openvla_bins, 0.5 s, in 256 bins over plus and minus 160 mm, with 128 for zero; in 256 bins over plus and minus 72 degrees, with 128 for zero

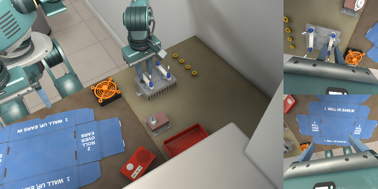R -291 47 600, 10 61 79, -87 45 -23, 110. L 10 -72 803, 11 61 79, -87 45 -23, 24. Base. Camera 1459, -10 -61 -79

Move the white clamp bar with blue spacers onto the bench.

128 128 128 128 128 128 255 130 139 142 127 127 128 56 128 128 128
